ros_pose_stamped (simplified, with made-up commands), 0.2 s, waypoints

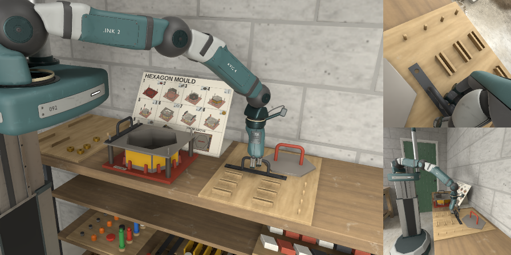R 473 542 57, -7 60 -80, 10 -79 -60, 16, tips 15 32 125, 21 63 125, 4 63 125. Base. Camera 621 -507 553, -33 88 -35, 93 36 3
pose: {position: {x: 0.4731, y: 0.5417, z: 0.0567}, orientation: {x: -0.946, y: -0.060, z: 0.019, w: 0.318}}
gripper: {position: 0.0159}
thumb: {thumb_x: 0.0151, thumb_y: 0.0323, thumb_z: 0.1248}
index: {index_x: 0.0212, index_y: 0.0634, index_z: 0.1254}
middle: {middle_x: 0.0043, middle_y: 0.0630, middle_z: 0.1254}
base: {forward: 0.0000, left: 0.0000, turn_left: 0.000}

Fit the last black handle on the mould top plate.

gripper: {position: 0.0072}
thumb: {thumb_x: 0.0151, thumb_y: 0.0373, thumb_z: 0.1248}
index: {index_x: 0.0212, index_y: 0.0584, index_z: 0.1254}
middle: {middle_x: 0.0043, middle_y: 0.0580, middle_z: 0.1254}
base: {forward: -0.0001, left: 0.0000, turn_left: 0.000}
